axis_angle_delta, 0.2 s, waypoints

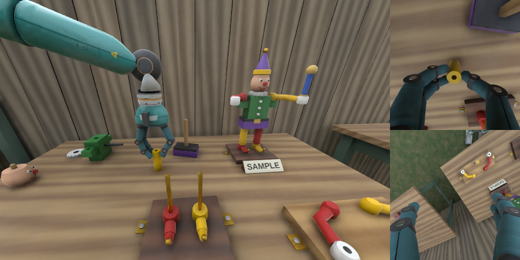R 517 -339 1222, 0 0 -100, 0 100 0, 126, tips 0 -75 146, 12 74 147, -12 74 147. L 453 290 846, -1 0 -100, 30 -95 0, 20, tips 0 19 146, 12 -18 147, -12 -17 147. Base. Head 25 22. Camera 192 39 1058, 84 39 -38, 42 -91 0

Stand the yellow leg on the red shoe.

left position: 0.0 0.0 0.0; gripper: 0.3; thumb: 0.0 -0.3 0.0; index: 0.0 0.4 0.0; middle: 0.0 0.3 0.0
base: 0.0 0.0 0.0
head: -0.1 0.0
